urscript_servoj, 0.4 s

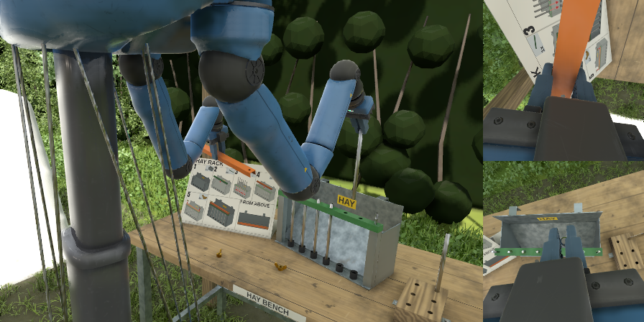R joints -13 38 111 0 -106 0, 664 -75 507, 67 16 -72, 23 -97 0, 11. L joints 33 23 107 0 -113 -118, 503 493 317, 24 16 -96, -96 -8 -25, 30. Torso joints 773. Base. Camera -283 -752 687, 57 78 -26, 81 -58 3
servoj([-0.2356, 0.6650, 1.9430, -0.0024, -1.8461, 0.0005]) # right
rq_move(226) # right
servoj([0.5809, 0.3946, 1.8716, 0.0020, -1.9753, -2.0540]) # left
rq_move(174) # left
set_torso([0.773])
set_base([0.000, 0.000, 0.0000])

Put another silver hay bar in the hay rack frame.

servoj([-0.2706, 0.5822, 1.9405, -0.0027, -1.7622, 0.0004]) # right
rq_move(255) # right
servoj([0.5822, 0.3947, 1.8744, 0.0034, -1.9771, -2.0545]) # left
rq_move(255) # left
set_base([0.000, 0.000, -0.0003])
